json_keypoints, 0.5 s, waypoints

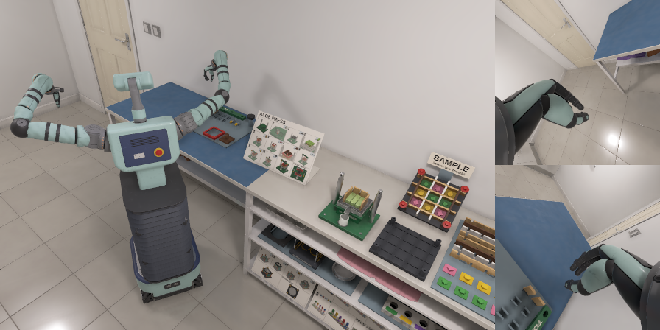R 579 -502 292, 7 -7 -99, 78 62 1, 17, tips 12 25 104, 20 54 105, 6 55 105. L 454 399 314, 0 0 -100, -100 9 0, 1, tips 13 -29 104, 13 -49 105, 6 -37 62. Base. Camera -1522 62 1240, 74 -30 -61, -36 -93 3
{"right": {"points": [570.7, -493.1, 411.6, 564.2, -513.5, 292.1, 593.5, -490.4, 292.4], "thumb": [12.4, 24.6, 104.5], "index": [19.8, 54.5, 105.3], "middle": [5.7, 54.5, 105.2]}, "left": {"points": [454.0, 398.9, 433.7, 443.5, 399.9, 313.7, 464.4, 398.0, 313.7], "thumb": [12.7, -29.3, 104.2], "index": [13.4, -49.2, 105.1], "middle": [5.5, -36.8, 62.2]}, "base": [0.0, 0.0, 0.000]}

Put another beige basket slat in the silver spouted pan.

{"right": {"points": [590.6, -498.5, 212.2, 579.9, -519.0, 92.9, 612.5, -500.3, 92.7], "thumb": [12.4, 24.3, 104.5], "index": [19.7, 54.5, 105.3], "middle": [5.7, 54.6, 105.2]}, "left": {"points": [454.0, 398.1, 434.0, 443.6, 399.3, 314.0, 464.4, 397.4, 314.0], "thumb": [12.8, -29.3, 104.2], "index": [13.0, -48.8, 105.2], "middle": [5.5, -36.8, 62.3]}, "base": [0.1, 0.1, 0.000]}
